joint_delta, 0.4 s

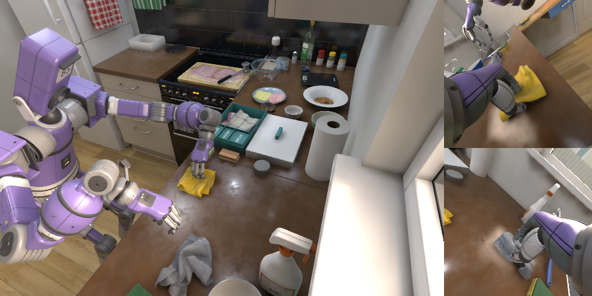R joints 104 40 -44 92 52 -89 30, 641 -209 133, 9 1 -100, 99 9 9, 29, tips 15 25 125, 21 69 125, 4 69 125, -13 69 122. L joints 102 24 -48 57 97 -88 -66, 616 93 21, 1 -14 -99, 4 99 -13, 30, tips 15 -25 124, 21 -69 125, 4 -69 125, -13 -68 121. Torso joints 369. Base. Camera 934 -534 754, -25 71 -66, 96 29 -5

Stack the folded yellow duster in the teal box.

Rt500499500i500501500m500501501r500500500 L500500500500500500500488t500493500i500507500m500507500r500508500 B500500500
